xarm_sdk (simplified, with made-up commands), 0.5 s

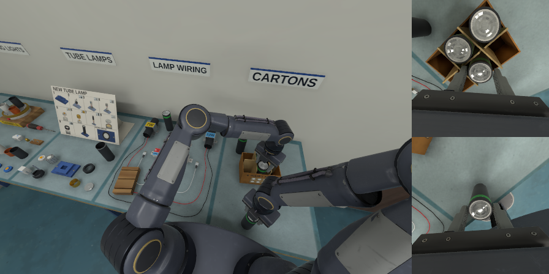R 256 -111 143, 0 0 -100, -59 -81 0, 49. L 483 -139 147, 0 0 -100, -60 -80 0, 52. Base. Camera 48 19 799, 62 16 -76, 25 -97 0
right.set_servo_cartesian([256.3, -111.0, 143.3, -179.8, 0.0, -36.0])
right.set_gripper_position(378)
left.set_servo_cartesian([483.4, -138.9, 147.3, 180.0, -0.1, -36.6])
left.set_gripper_position(398)
base.move(0.0, 0.0, 0.0)

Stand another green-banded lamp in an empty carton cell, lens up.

right.set_servo_cartesian([256.5, -110.6, 156.5, -179.8, -0.1, -36.0])
right.set_gripper_position(332)
left.set_servo_cartesian([484.3, -137.9, 160.9, 179.9, -0.2, -36.6])
left.set_gripper_position(445)
base.move(0.1, 0.1, 0.0)
